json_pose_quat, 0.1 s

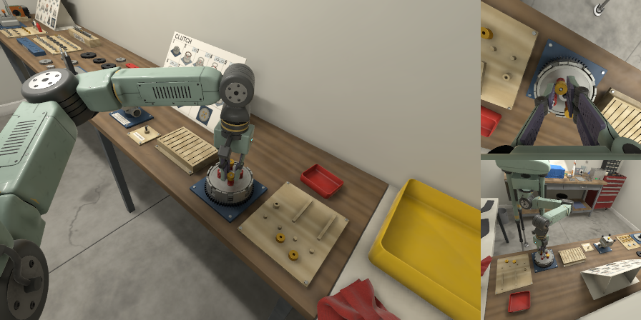R 677 91 103, 0 0 -100, -57 82 0, 20. Base. Camera 378 -246 547, 52 54 -66, 76 -64 8
{"arm": {"position": [0.677, 0.091, 0.103], "rotation": [0.002, -0.296, 0.955, -0.001], "gripper": 0.020}, "base": [0.000, 0.000, 0.000]}

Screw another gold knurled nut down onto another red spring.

{"arm": {"position": [0.676, 0.089, 0.103], "rotation": [0.002, -0.430, 0.903, -0.001], "gripper": 0.035}}
